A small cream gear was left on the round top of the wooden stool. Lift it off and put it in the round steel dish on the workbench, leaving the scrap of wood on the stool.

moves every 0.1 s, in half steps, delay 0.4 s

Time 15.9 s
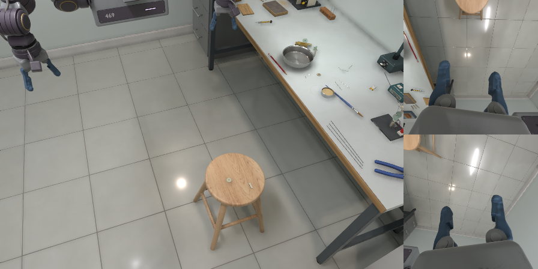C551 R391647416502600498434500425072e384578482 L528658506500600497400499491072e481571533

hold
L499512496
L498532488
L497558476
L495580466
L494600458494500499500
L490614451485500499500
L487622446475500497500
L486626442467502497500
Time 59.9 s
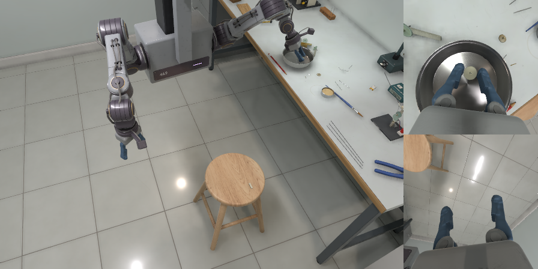C551 R450705397502600498442500418072e436635462 L632724549557579477463500407024e576646524

hold
hold
hold
hold
hold
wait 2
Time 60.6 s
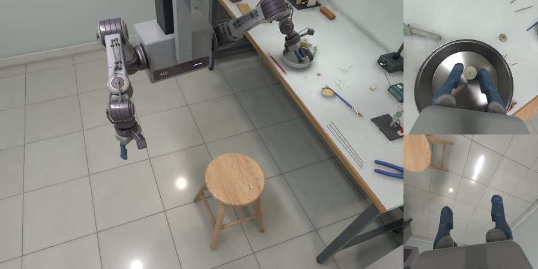C551 R450705397502600498442500418072e436635462 L632724549557579477463500407034e577646524

L500490500
L500472500
L498450500
L493428504
L475412509
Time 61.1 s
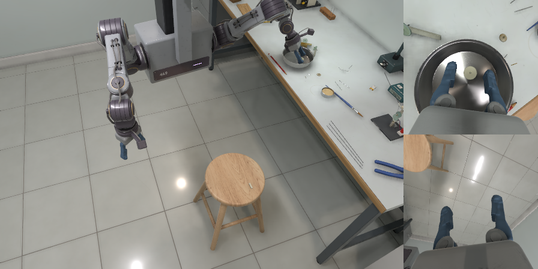C551 R450705397502600498442500418072e436635462 L632724549557579477463500407049e576646524

L453404518
L432406526
L415416534
L413428534e415454515
L420442530e422462516
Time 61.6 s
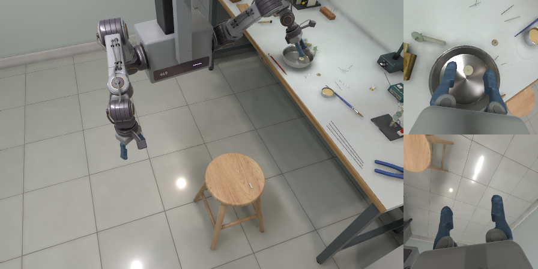C551 R450705397502600498442500418072e436635462 L629710550557579477463500407049e568639523

L439458523
L462476514
hold
hold
hold
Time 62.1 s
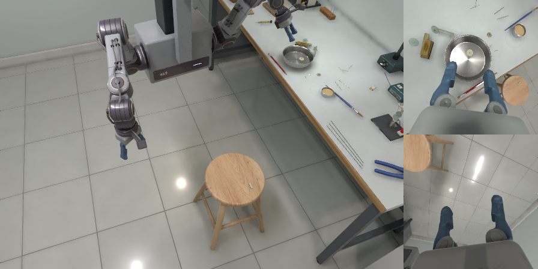C551 R450705397502600498442500418072e436635462 L612696556558578477464500407049e553631525

hold
hold
hold
hold
hold
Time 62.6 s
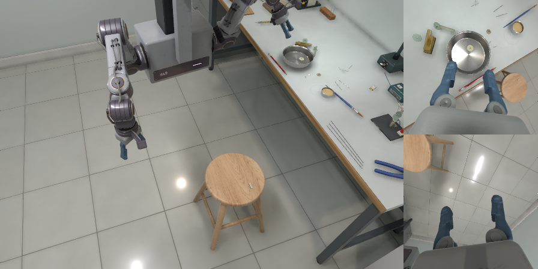C551 R450705397502600498442500418072e436635462 L611695557557579477463500407049e551630525

hold
hold
hold
hold
hold
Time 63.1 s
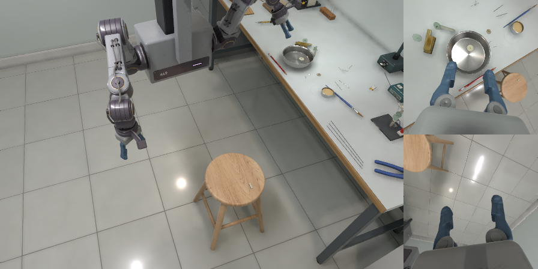C551 R450705397502600498442500418072e436635462 L611695557557579477463500407049e551630525

done
